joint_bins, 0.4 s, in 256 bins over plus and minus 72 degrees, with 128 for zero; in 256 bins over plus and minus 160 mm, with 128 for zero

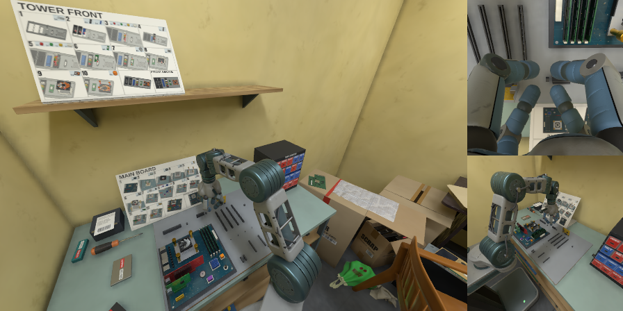R joints 62 -73 25 85 0 69 -34, 559 -63 151, 2 1 -100, 70 71 2, 26, tips 0 -23 158, 22 0 157, 0 22 157, -22 0 157. Torso joints 590. Base. Camera 19 117 739, 76 -44 -48, -50 -87 0

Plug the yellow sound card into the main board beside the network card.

117 158 146 100 127 138 111 42 128 128 128 128 128 128 128 128 128 128 128 128 128 128 128 128
